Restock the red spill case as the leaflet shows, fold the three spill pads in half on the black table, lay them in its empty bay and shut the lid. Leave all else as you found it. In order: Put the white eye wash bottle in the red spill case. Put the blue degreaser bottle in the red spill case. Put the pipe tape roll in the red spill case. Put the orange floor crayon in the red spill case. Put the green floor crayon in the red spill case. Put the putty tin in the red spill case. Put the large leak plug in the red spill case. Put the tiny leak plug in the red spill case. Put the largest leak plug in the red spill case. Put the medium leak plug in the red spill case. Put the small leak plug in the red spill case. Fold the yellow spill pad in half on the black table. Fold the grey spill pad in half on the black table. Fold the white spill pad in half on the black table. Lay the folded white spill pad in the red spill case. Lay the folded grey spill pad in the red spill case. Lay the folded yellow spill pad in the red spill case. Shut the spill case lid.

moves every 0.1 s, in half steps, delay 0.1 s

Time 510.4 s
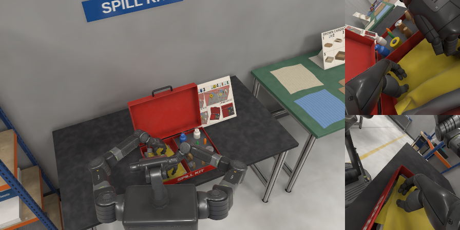C546 R476863481492600497407492463018t515530625i524563626m506563625r490540566l479539560e564813450 L459862518493600497407492464018t515470624i524436626m506436626r490460566l479461560e388806456

R498500489 L498500489
R498500489t501501499i499501500 L498500489
R498498489 L498498489
R497498491 L499500494502500500500
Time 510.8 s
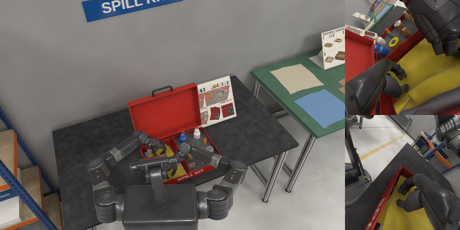C546 R476863479492600497407492463018t515531624i523563626m506563625r490540566l479539560e564814449 L459863517493600497407492464018t515470624i524436626m506436626r490460566l479461560e386807455

L499498496
Rt502500500
Ri501501499
hold
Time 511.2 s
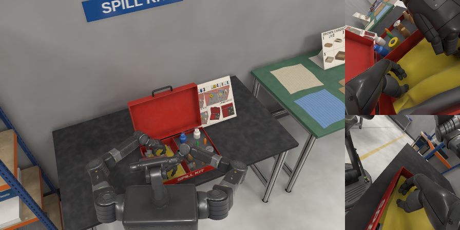C546 R475862479492600497407491463018t515531624i523563625m506563625r490540566l479539560e564814449 L459863516493600498407493464018t515470624i524436626m506436626r490460566l479461560e386807455

hold
Rt501499500i501501500 Lm500501499
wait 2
R498500498t500501500i500502501m500499500 L500498498
Rt500505499i499500500m500497499r500500499l500500499
Rt500509497i499497499m500495498r500500497l500500497 L500500498
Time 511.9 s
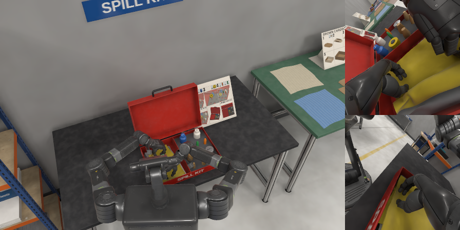C546 R475863479492600497407491463017t515531624i524564625m506562625r490540566l479539560e564814449 L458863516493600498407493463018t515470624i524436626m506437625r490460566l479461560e386807455

Rt501510497i499496499m500495498l501500497
R502500500t501506498m500498499r500500497 L502500500
Rt500502500i500499500r500500497l501501498 L506500503
R503500505t500499501l501500498 L507500505
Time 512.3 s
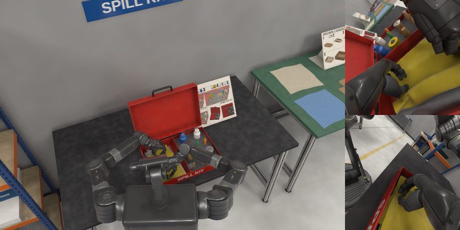C546 R475863479492600497407491463005t516540622i523561624m506559623r490540562l479540556e564814449 L459863517493600498407493464017t515470624i524437626m506437625r490460566l479461560e386807455

R503500505t500497502i500501501m500501501r500500497l500500498 L507498505m500499501
R503500505t500497501l500500498 L505498505
R503500505t499497501r500501499 L505500505
R503500505t499497501l500501500 L505500505
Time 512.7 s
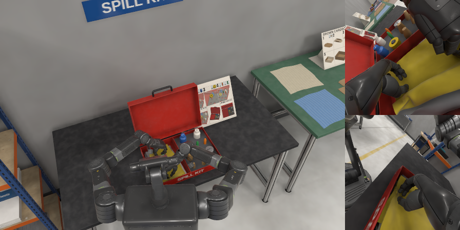C546 R476863480492600497407491463008t516538623i523562625m506559624r490540560l479540554e564814449 L460863518493600498407493464018t515470624i524437626m506437625r490460566l479461560e388807456

R503500505r500501502l500500502 L507500505500498500500
R501500504t500497501 L507498505
R503500505r500500503l500499502 L507500505m500499500
R503500505t500497501m500500501l500499502 L505500507
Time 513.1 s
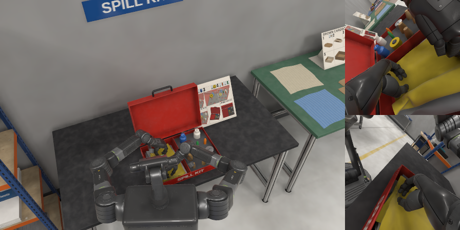C546 R476863481492600497407491463009t516537623i523562625m506559624r490541562l479540556e563814450 L461863519493600497407493463017t515470624i524437625m506437625r490460566l479461560e390807456

R503500505i501501500 L505500507
R503500505500498500500r500500501 L505498505m501498501
Rl501500501 L506498503
R502500502r500500501 L504498503
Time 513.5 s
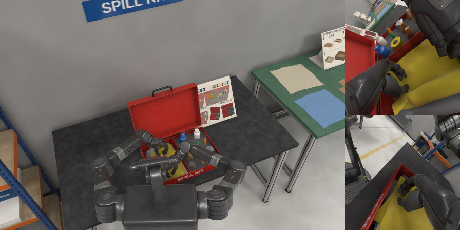C546 R477863482492600497408491463010t516536624i524562625m506560625r491541563l479539557e563814450 L462863521493600497407493463017t515470624i524437625m507437625r490460566l479461560e392807457

Lm500498501
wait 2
L500498498
Rl500500501 L498496498
Rr500500501 L498494498500500498500m499498500
L496490497
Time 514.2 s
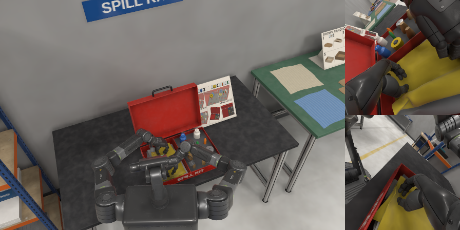C546 R477863483492600497408491463010t516536624i524562625m506560625r491541564l479539559e563814450 L462863521493600498407493463018t515470624i524437626m507436626r490460566l479461560e392807457

L496490497
L492490497m500501500
L491492494
L489494494
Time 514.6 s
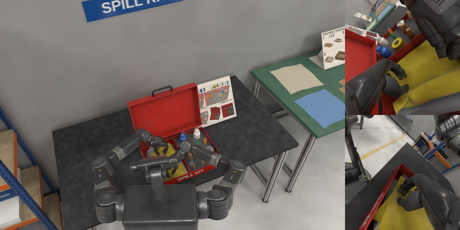C546 R477863483492600497408491463010t516536624i524562625m506560625r491541565l479539559e563814450 L461862521494600498407493463018t515470624i524437626m506436625r490460566l479461560e390807457

L487496494
L485498493
L485498493
L487498494
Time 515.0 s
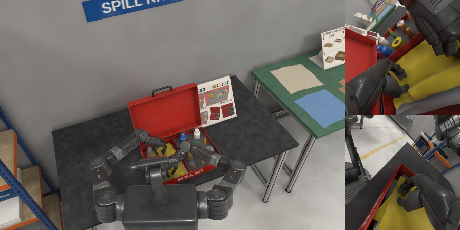C546 R477863482492600497408491463010t516536624i524562625m506560625r491541565l479539559e563814450 L459861520494600498407493463018t515470624i524437626m506436625r490460566l479461560e388807456

L487498494
L487498494
L487498494
L487498494
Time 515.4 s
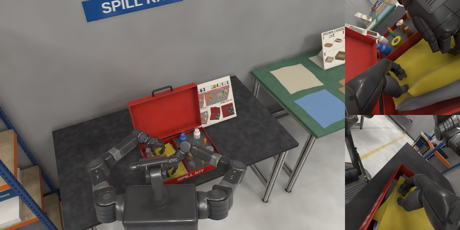C546 R477863482492600497408491463010t516536624i524562625m506560625r491541565l479539559e563814450 L456861519494600498407493463018t515470624i524437626m506436625r490460566l479461560e386807455

L487498494
L487498496
L487498496
L487498494
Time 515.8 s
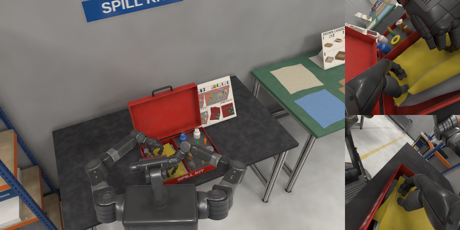C546 R477863482492600497408491463010t516536624i524562625m506560625r491541565l479539559e563814450 L454861518494600498407494463018t515470624i524437626m506436625r490460566l479461560e383807454

L489498494
L491498494
L492498497
L494498497
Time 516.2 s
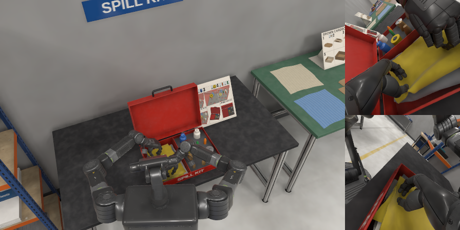C546 R477863482492600497408491463010t516536624i524562625m506560625r491541565l479539559e563814450 L452861517494600498407494463018t515470624i524437626m506436625r490460566l479461560e382807453

hold
hold
hold
hold
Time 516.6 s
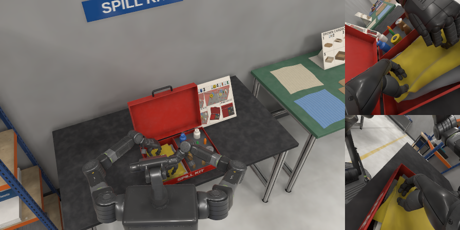C546 R477863482492600497408491463010t516536624i524562625m506560625r491541565l479539559e563814450 L451861517494600498407494463018t515470624i524437626m506436625r490460566l479461560e381807453

L502500498
L504500499500502502500
L508500501
L510498502
L510498504
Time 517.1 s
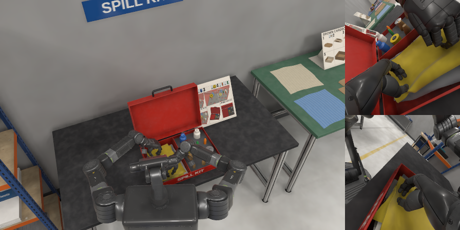C546 R477863482492600497408491463010t516536624i524562625m506560625r491541565l479539559e563814450 L452862517493600497407493464018t515470624i524437626m506436625r490460566l479461560e383807453

L508498503
L508498503
L508498501
L508498501
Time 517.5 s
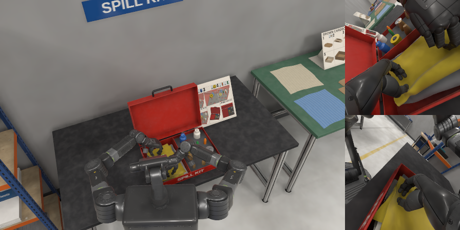C546 R477863482492600497408491463010t516536624i524562625m506560625r491541565l479539559e563814450 L454862518493600497407493464018t515470624i524437626m506436625r490460566l479461560e384807454

L508498501
hold
hold
hold
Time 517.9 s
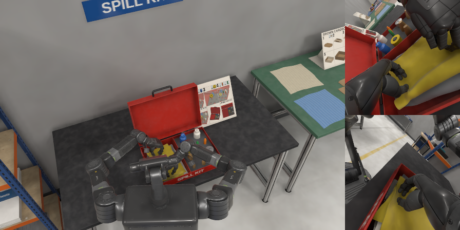C546 R477863482492600497408491463010t516536624i524562625m506560625r491541565l479539559e563814450 L455862519493600497407493464018t515470624i524437626m506436625r490460566l479461560e385807455

L502500498500498498500
L504502501
L506502501
L508500501
L508498501
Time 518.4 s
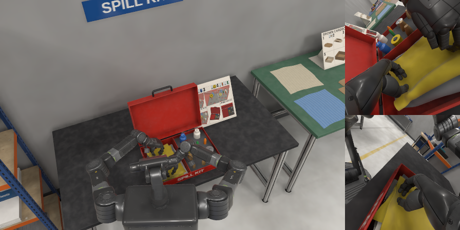C546 R477863482492600497408491463010t516536624i524562625m506560625r491541565l479539559e563814450 L455863519494600497407493463018t515470624i524437626m506436625r490460566l479461560e386807455

L510498502
L508498501
L508498501
L508498501
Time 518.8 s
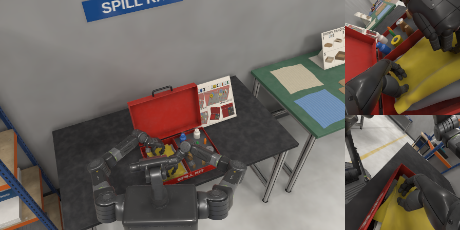C546 R477863482492600497408491463010t516536624i524562625m506560625r491541565l479539559e563814450 L457863520494600497407493463018t515470624i524437626m506436625r490460566l479461560e388807455

L508498501
hold
hold
hold
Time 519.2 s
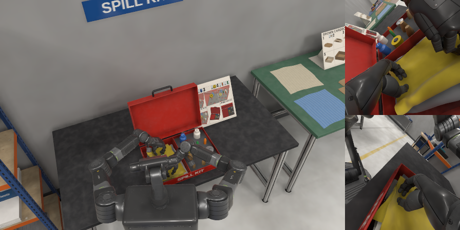C546 R477863482492600497408491463010t516536624i524562625m506560625r491541565l479539559e563814450 L458863520494600497407493463018t515470624i524437626m506437625r490460566l479461560e389807456

R500498498
R500496498 L500500498m501500500
R499494496502502500500
R497492495
R493494495
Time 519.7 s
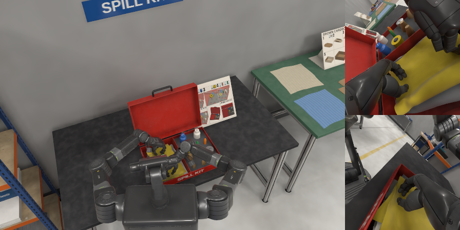C546 R477862482492600497407491463011t516535624i524562625m506560625r491541565l479539559e563813450 L458863520494600497407493463017t515470624i524437626m507437625r490460566l479461560e389808456

R489496492
R485496492 L500500498
R485498490
R487498490 Lm499500500
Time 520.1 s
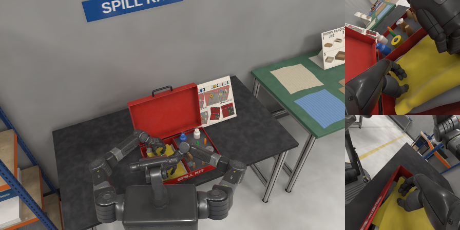C546 R474862481492600497407491463012t515534624i524562625m506560625r491541565l479539559e562814450 L458863520494600497407493463017t515470624i524437626m507437625r490460566l479461560e389808456

R487498490
R487498490 Lm499499500
R485498490
R485498490
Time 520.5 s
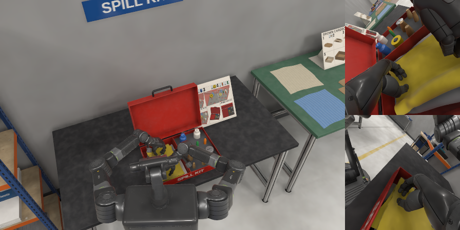C546 R472862479492600497407491463012t515534624i524562625m506560625r491541565l479539559e561814451 L458863520494600497407493463018t515470624i524437626m506437625r490460566l479461560e389808456

R485498490
R488498488
R488498488 Lm501499501
R489500490
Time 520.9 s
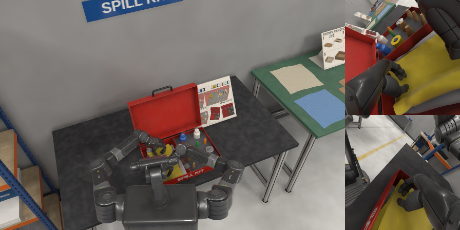C546 R469862478492600497407491463012t515534624i524562625m506560625r491541565l479539559e560815451 L458863520494600497407493463018t515470624i524437626m506437625r490460566l479461560e389808456

R491500492
R493500495
R495498495
hold
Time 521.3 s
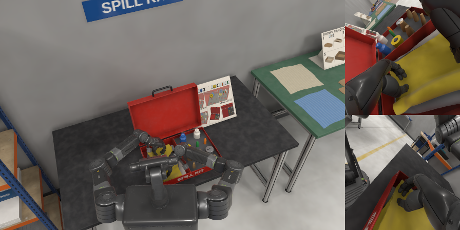C546 R468862477492600497407491463012t515534624i524562625m506559625r491541565l479539559e559815451 L458863520494600497407493463018t515470624i524437626m507436625r490460566l479461560e389808456

hold
hold
R500488498m500501500 L500492498t500506500i500494500m499494500
R500478498t500497500i500502500m500503500 L500484498t500511500i500489500m499486500
R500462500t500495500i500504500m500506500r500500501l500500501 L500476498t500516500i500484500m499479499
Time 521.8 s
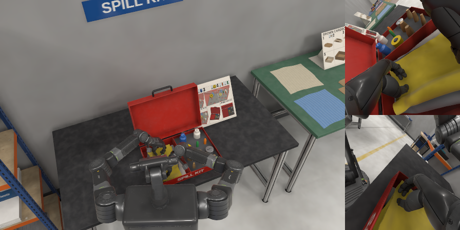C546 R468860477492600497407491463015t515533624i524563625m506561625r491541565l479539559e560814451 L458862520494600497407493463033t515477624i524429626m506428625r490460566l479461560e388807456

R502450502t500494500m500506500 L498470498t500518500i500483500m500479499
R504434503 L498462498t500519500i500482500m500484500
R504424503 L498454498500500502500t500519500i500482500m500486501
R504422511500504502500e508462515 L500450498t500515500i500485500m500489501e494472509
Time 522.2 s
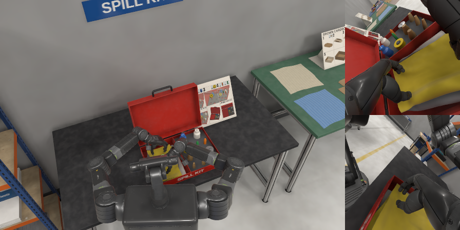C546 R468849477492600498407491463023t515528624i524566625m506566625r491541566l479539560e560810453 L458856520494600497407493463072t515496625i524410626m506408625r490460566l479461560e387805456

R507424519502510502500 L498450498e492472509
R509430530506518503500 L494454497t500504500e491476505
R510430538509524506500 L491456494
R511432544511528506500 L483458493
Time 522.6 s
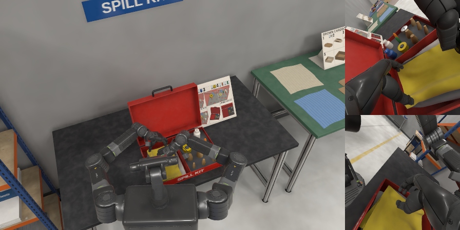C546 R469836483489599502404490473024t515528624i524566625m506566625r491541566l479539560e563803455 L457847520493600497408493463090t515506625i524401626m506401626r490460566l479461560e385800457

R513436543511528506500 L475464490
R513434545511528506500 L467468489
R513434545511528506500 L466470486
R511434544511528506500 L464470486
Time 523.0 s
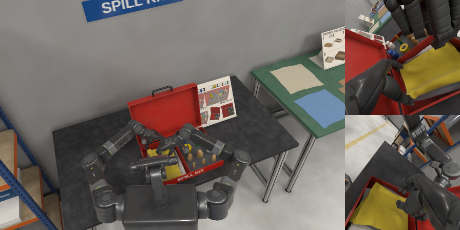C546 R472823492486598511401488490024t515528624i524566625m506566625r491541566l479539560e567798455 L452841518493600497407493463090t515506625i524401626m506401626r490460566l479461560e380798456

R511436542511528506500 L464470486
R511434544511528506500 L462470486
R513434543511528506500 L461472488
R511434544511528506500 L461474488
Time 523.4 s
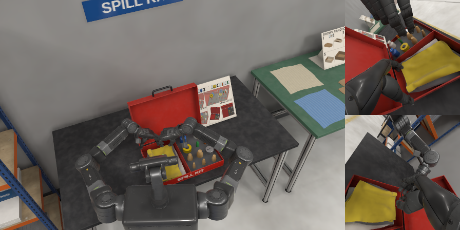C546 R474811502486597520402484508024t515528624i524566625m506566625r491541566l479539560e568792456 L444836516493600498407493463090t515506625i524401626m506401626r490460566l479461560e374796453

R511436542511528506500e505464505 L461478490500500500500
R511436544511528506500 L459484489504496501500
R511438546511528506500 L457488491506492499500
R510442552511528510500 L455492493508488499500
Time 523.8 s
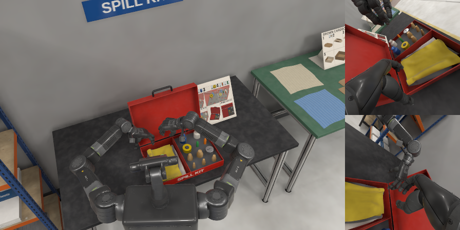C546 R476799511486595529405479525024t515528624i524566625m506566625r491541566l479539560e569786457 L437833514493600499408494460090t515506625i524401626m506401626r490460566l479461560e368794449

R507448558508526513500 L452494494508488499500
R508452562507526517500 L452496494510488500500e460492469
R506456564507526517500 L454496495510490500500
R506456564507526517500 L454494495508490499500
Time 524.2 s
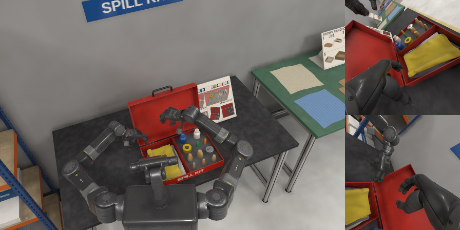C546 R477789525482591537415467541024t515528624i524566625m506566625r491541566l479539560e566784459 L426832513494600506412497453090t515506625i524401626m506401626r490460566l479461560e360793442

R506454564507526517500 L455494493508490499500
R508456564507526517500 L452496494508488499500
R506456564507526517500 L455496493508488501500
R506456564507524517500 L454496495508488501500
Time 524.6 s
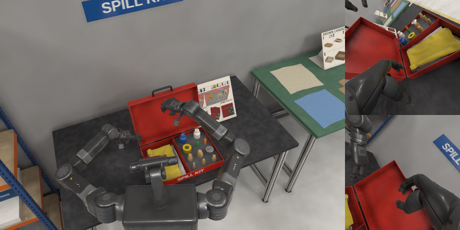C546 R477781538479588544427456553024t515528624i524566625m506566625r491541566l479539560e562782461 L417831513493599511416500446090t515506625i524401626m506401626r490460566l479461560e354793436

R506456564507524517500 L455496493510490500500
R508456564507526517500e471480514 L454494495510490500500
R506454564507526517500 L455494493510490500500
R506454564507526517500 L454494495508488499500
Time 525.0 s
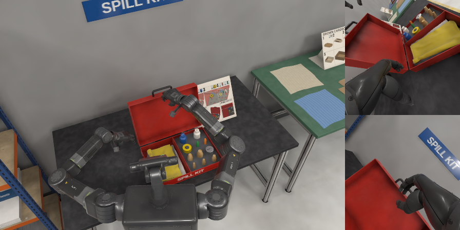C546 R478773551477583550442447562024t515528624i524566625m506566625r491541566l479539560e556779464 L408831512492598516420504440090t515506625i524401626m506401626r490460566l479461560e349792429

R506458564507526517500 L455496493508488499500
R502466563507526517500 L454496495508488499500
R500476563505526517500 L457496493508490501500
R493490554503522517500 L460494496508490501500
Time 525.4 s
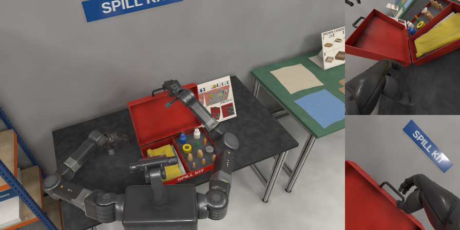C546 R477767562476579556458440568024t515528624i524566625m506566625r491541566l479539560e548777466 L401831511491598520424507435090t515506625i524401626m506401626r490460566l479461560e345790422

R491502545502520514500 L466494495508492501500
R491508531502516512500 L476496496506494499500
R493506521503512509500 L485496495
R498502510 L492496497502498500500
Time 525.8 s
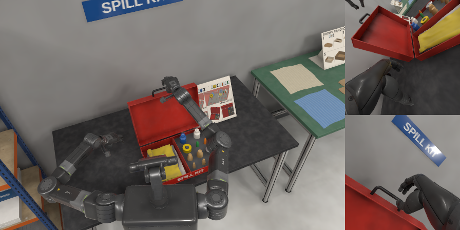C546 R475768569476577559470436571024t515528624i524566625m506566625r491541566l479539560e540777468 L395830511491597524427509432090t515506625i524401626m506401626r490460566l479461560e343789417

hold
R502498498 L502498498
R503498496500500502500
hold
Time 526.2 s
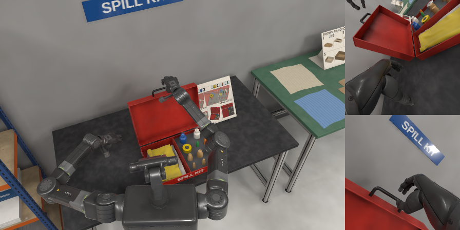C546 R475768570476577559472436571024t515528624i524566625m506566625r491541566l479539560e540777468 L394830511490597524427509432090t515506625i524401626m506401626r490460566l479461560e342789417

hold
hold
R502498498
hold
L505496497
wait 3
